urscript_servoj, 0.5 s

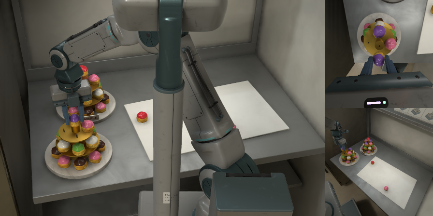R joints -43 31 13 95 -8 55 39, 384 423 180, 0 0 -100, 34 -94 0, 32. Torso joints 537. Camera -719 163 1068, 79 0 -61, 0 -100 1
servoj([-0.7563, 0.5409, 0.2205, 1.6569, -0.1404, 0.9571, 0.6771])
rq_move(181)
set_torso([0.537])

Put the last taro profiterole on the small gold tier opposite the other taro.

servoj([-0.7702, 0.5954, 0.2080, 1.7112, -0.1577, 0.8491, 0.6974])
rq_move(188)
